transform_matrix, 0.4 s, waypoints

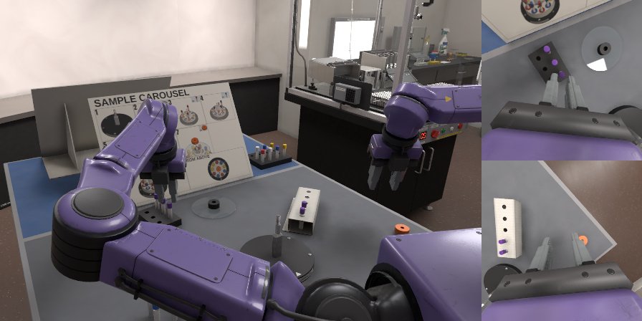R 499 -52 123, 33 -7 -94, -18 -98 0, 39. L 573 435 88, 32 -4 -95, -14 -99 0, 19. Base. Camera -242 398 511, 91 -15 -39, -16 -99 1
right matrix: 0.924 -0.184 0.334 0.499 -0.172 -0.983 -0.067 -0.052 0.340 0.004 -0.940 0.123; gripper: 0.039
left matrix: 0.935 -0.143 0.324 0.573 -0.136 -0.990 -0.044 0.435 0.327 -0.003 -0.945 0.088; gripper: 0.019
base: 0.000 0.000 0.000

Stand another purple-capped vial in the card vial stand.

right matrix: 0.925 -0.184 0.333 0.500 -0.172 -0.983 -0.067 -0.052 0.340 0.004 -0.940 0.123
left matrix: 0.935 -0.143 0.325 0.582 -0.136 -0.990 -0.045 0.434 0.328 -0.002 -0.945 0.059
